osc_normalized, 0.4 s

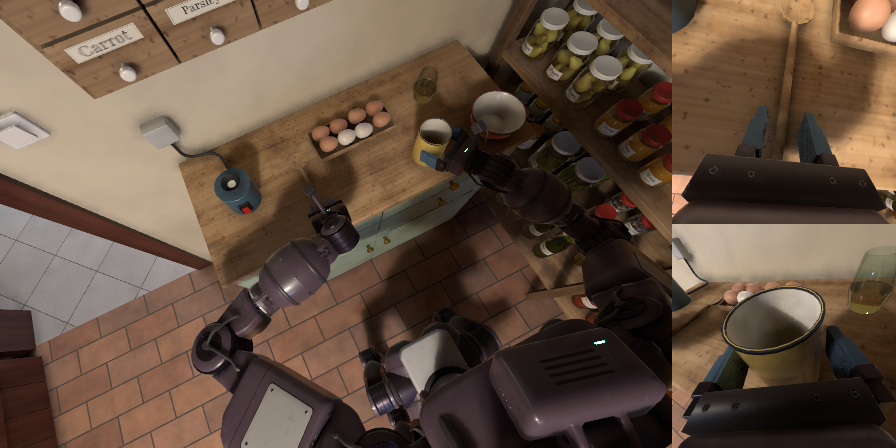R 700 -239 66, 89 42 -18, 43 -90 -1, 94. L 684 119 30, 71 0 -70, 0 -100 0, 39. Camera 377 175 810, 30 -8 -95, -44 -90 -6

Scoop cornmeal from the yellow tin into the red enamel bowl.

[0.041, 0.021, -0.006, 0.000, 0.000, 0.000, -1.00, 0.030, -0.001, -0.072, 0.000, 0.000, 0.000, 0.27]
